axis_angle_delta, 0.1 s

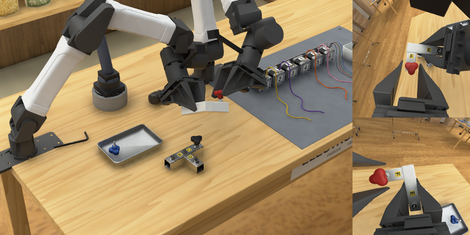R 324 61 145, 84 -31 -45, -14 -92 36, 25. L 334 118 171, 41 -75 -53, -81 -2 -59, 40. Camera 1216 -700 986, -63 49 -60, 60 80 2

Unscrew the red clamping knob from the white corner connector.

right position: 0.0 0.0 0.0; gripper: 1.5
left position: -0.2 -0.1 -0.1; rotation: 0.55 -0.35 -0.76 8.0; gripper: 4.0
